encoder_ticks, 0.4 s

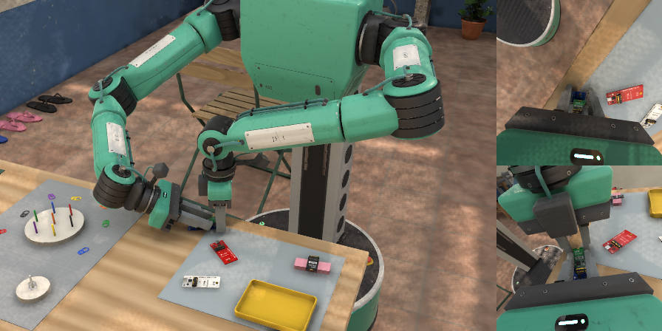R joints 65 22 -75 70 -51 79 -86, 587 15 19, -51 72 -47, 83 55 -4, 21. L joints 94 22 -107 97 92 -74 17, 566 40 12, 0 -1 -100, 84 54 0, 29. Torso joints 545. Camera 1333 555 720, -74 -43 -52, -50 86 0
2793,2303,1189,2842,1469,2950,1073,21,3118,2293,830,3153,3090,1210,2246,29,545

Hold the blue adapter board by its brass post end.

2794,2307,1189,2828,1467,2962,1064,11,3118,2294,829,3153,3093,1207,2244,19,545
